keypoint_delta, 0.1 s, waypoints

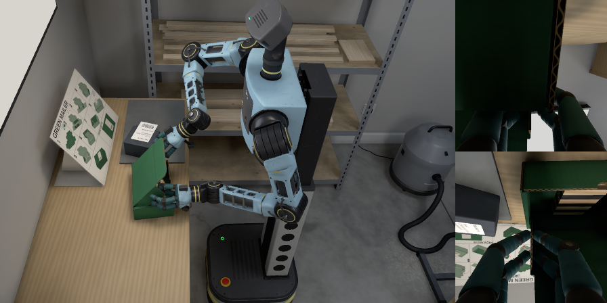R -201 1186 1180, -73 67 -13, 18 0 -98, 0, tips 19 -7 132, 19 9 131, -19 9 131, -19 -8 131. L -187 1220 974, -98 2 -17, 17 0 -98, 0, tips 19 5 130, 19 -7 130, -19 -7 130, -19 5 130. Base. Camera 1324, 4 70 71, 100 -6 0

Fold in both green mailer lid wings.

R498499499498502521505502481t500487499i500507500m500508500r500490500 L499498500501502499500502499t500472479i500540466m500540463r500460463 B500499500
